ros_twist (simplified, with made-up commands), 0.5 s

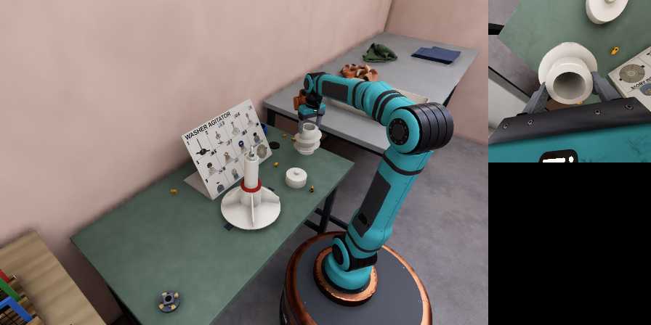R 438 -316 176, 0 0 -100, 54 84 0, 79. Base. Camera 28 799 921, 44 -63 -64, -82 -57 0

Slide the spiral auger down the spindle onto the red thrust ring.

twist: {linear: {x: 0.042, y: 0.189, z: 0.224}, angular: {x: 0.00, y: 0.00, z: 0.00}}
gripper: {position: 0.069}
cmd_vel: {linear: {x: 0.000, y: 0.000}, angular: {z: 0.000}}
